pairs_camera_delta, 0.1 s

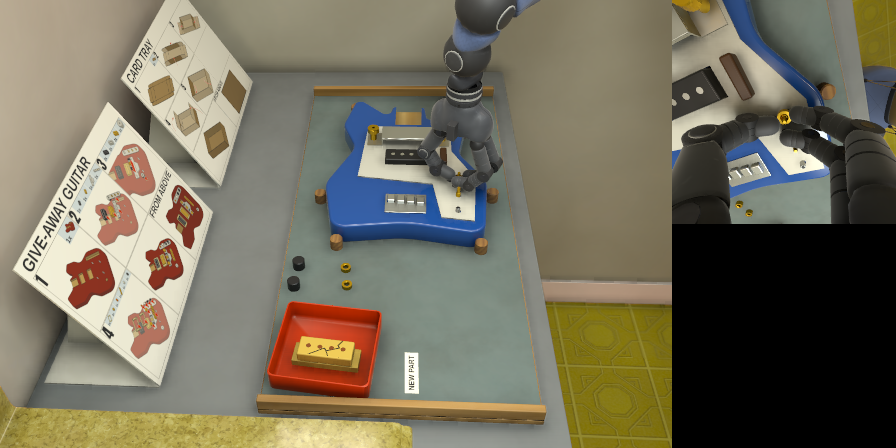R 225 -81 1344, 5 74 67, 86 31 -41, 4, tips 0 -16 159, 15 15 161, -15 6 158. Base. Camera 911, -5 -74 -67

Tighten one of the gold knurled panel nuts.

position x=+1 y=+1 z=+0 rotation rx=-0.2 ry=-1.5 rz=-1.4 grip=+6 thumb thumb_x=+0 thumb_y=-3 thumb_z=+0 index index_x=+0 index_y=+3 index_z=+0 middle middle_x=+0 middle_y=+5 middle_z=+1 | base forward=+0 left=+0 turn_left=+0.0
